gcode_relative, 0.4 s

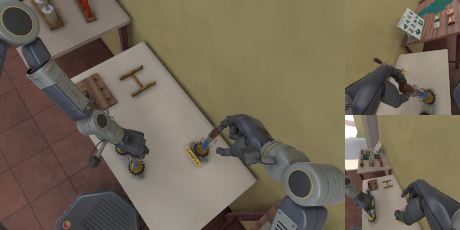R 476 -210 1392, -21 37 -90, 87 49 0, 24, tips 15 20 124, 15 74 125, 7 43 74, -10 40 66, -22 39 60. L 378 -6 1059, 1 1 -100, -43 90 0, 22, tips 16 -28 124, 23 -66 125, 6 -65 125, -10 -41 58, -21 -40 52. Base. Camera 232 -172 1946, 37 15 -92, 59 -80 10

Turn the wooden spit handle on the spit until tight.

T1 G91 G1 X0.1 Y-1.2 Z-0.2 A0.0 B0.0 C0.0 S23.7
T2 G91 G1 X0.4 Y-2.1 Z0.7 A-0.6 B-0.2 C-44.3 S7.7
T2 M100 (little) -0.5 -1.0 -0.7
